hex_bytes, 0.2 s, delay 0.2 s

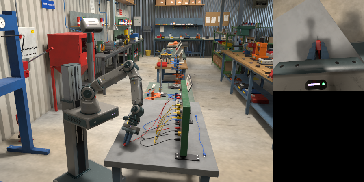R -69 744 1373, -35 82 -46, -80 0 60, 12. Base. Camera 773, 0 28 96, 100 0 0

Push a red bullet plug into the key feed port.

7EB7B85A795C7F861AFFF800800800
